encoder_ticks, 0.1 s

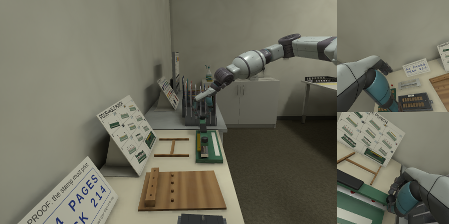R joints 69 99 -61 110 61 -41 48, 585 -644 122, 1 0 -100, 95 -31 1, 23, tips 21 34 153, 34 78 155, 9 78 154. L joints 136 41 -71 99 76 -103 61, 725 149 589, 0 0 -100, -99 -12 0, 119, tips 22 14 152, 30 -130 154, 6 -130 154. Torso joints 449. Camera 868 541 479, -7 -96 -26, -100 8 -4
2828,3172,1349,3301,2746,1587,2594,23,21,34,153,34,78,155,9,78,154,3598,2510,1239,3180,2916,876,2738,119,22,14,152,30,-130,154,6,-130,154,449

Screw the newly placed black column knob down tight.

2837,3145,1359,3331,2626,1434,2854,8,22,38,152,33,74,154,9,78,154,3598,2510,1239,3179,2915,876,2738,119,22,14,152,30,-130,154,6,-130,154,449
